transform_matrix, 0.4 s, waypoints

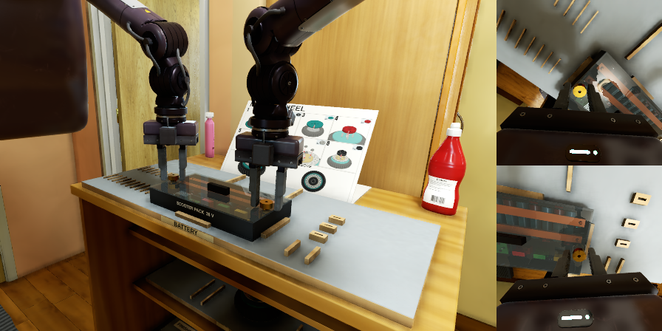R 424 -129 70, 0 0 -100, 26 -97 0, 33. L 422 123 69, 0 0 -100, 61 -80 0, 30. Base. Camera -25 -410 280, 78 57 -26, 59 -80 3
right matrix: 0.966 0.259 -0.001 0.424 0.259 -0.966 -0.004 -0.129 -0.001 0.003 -1.000 0.070; gripper: 0.033
left matrix: 0.795 0.607 0.001 0.422 0.607 -0.795 0.000 0.123 0.001 0.001 -1.000 0.069; gripper: 0.030
base: 0.000 0.000 0.000

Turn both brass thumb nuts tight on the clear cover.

right matrix: 0.550 0.835 -0.001 0.425 0.835 -0.550 -0.004 -0.130 -0.003 0.001 -1.000 0.070; gripper: 0.030
left matrix: 0.190 0.982 -0.001 0.422 0.982 -0.190 0.001 0.123 0.001 -0.002 -1.000 0.069
